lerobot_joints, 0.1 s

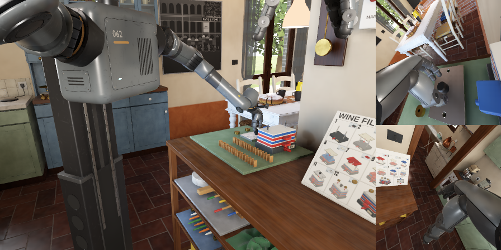R joints 70 65 -32 103 -112 96 -135, 554 -145 522, 0 0 -100, 100 0 0, 96, tips 17 -13 122, 29 106 123, 6 107 125, -18 107 121. L joints -6 78 -35 73 38 -46 105, 356 747 68, 0 0 -100, -10 -100 0, 48, tips 16 -14 123, 26 -79 125, 6 -79 124, -15 -79 121. Torso joints 853. Base. Camera 569 -581 499, -42 86 -30, 90 43 -3
{"right_j1.pos": 70.3, "right_j2.pos": 64.9, "right_j3.pos": -32.5, "right_j4.pos": 103.3, "right_j5.pos": -111.5, "right_j6.pos": 96.2, "right_j7.pos": -135.0, "right_grip.pos": 100, "right_thumb_x.pos": 16.9, "right_thumb_y.pos": -12.7, "right_thumb_z.pos": 121.9, "right_index_x.pos": 29.1, "right_index_y.pos": 106.0, "right_index_z.pos": 123.5, "right_middle_x.pos": 5.6, "right_middle_y.pos": 107.0, "right_middle_z.pos": 124.6, "right_ring_x.pos": -18.0, "right_ring_y.pos": 106.8, "right_ring_z.pos": 121.1, "left_j1.pos": -6.4, "left_j2.pos": 77.9, "left_j3.pos": -34.8, "left_j4.pos": 72.9, "left_j5.pos": 37.6, "left_j6.pos": -45.8, "left_j7.pos": 105.5, "left_grip.pos": 50, "left_thumb_x.pos": 16.5, "left_thumb_y.pos": -14.4, "left_thumb_z.pos": 123.4, "left_index_x.pos": 26.5, "left_index_y.pos": -79.0, "left_index_z.pos": 124.5, "left_middle_x.pos": 5.6, "left_middle_y.pos": -79.0, "left_middle_z.pos": 124.4, "left_ring_x.pos": -15.5, "left_ring_y.pos": -79.0, "left_ring_z.pos": 120.6, "t1.pos": 852.8, "forward.pos": 0.0, "left.pos": 0.0, "turn_left.pos": 0.0}

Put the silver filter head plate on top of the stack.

{"right_j1.pos": 70.2, "right_j2.pos": 64.9, "right_j3.pos": -32.4, "right_j4.pos": 103.3, "right_j5.pos": -111.5, "right_j6.pos": 96.2, "right_j7.pos": -134.9, "right_grip.pos": 100, "right_thumb_x.pos": 16.8, "right_thumb_y.pos": -12.7, "right_thumb_z.pos": 121.9, "right_index_x.pos": 29.1, "right_index_y.pos": 105.9, "right_index_z.pos": 123.5, "right_middle_x.pos": 5.6, "right_middle_y.pos": 107.0, "right_middle_z.pos": 124.6, "right_ring_x.pos": -18.0, "right_ring_y.pos": 106.8, "right_ring_z.pos": 121.1, "left_j1.pos": -5.2, "left_j2.pos": 75.6, "left_j3.pos": -35.6, "left_j4.pos": 70.5, "left_j5.pos": 36.2, "left_j6.pos": -45.2, "left_j7.pos": 105.3, "left_grip.pos": 50, "left_thumb_x.pos": 16.6, "left_thumb_y.pos": -14.9, "left_thumb_z.pos": 123.1, "left_index_x.pos": 26.1, "left_index_y.pos": -79.2, "left_index_z.pos": 124.1, "left_middle_x.pos": 5.6, "left_middle_y.pos": -78.5, "left_middle_z.pos": 124.3, "left_ring_x.pos": -15.1, "left_ring_y.pos": -78.5, "left_ring_z.pos": 120.5, "t1.pos": 852.9, "forward.pos": 0.0, "left.pos": 0.0, "turn_left.pos": 0.0}
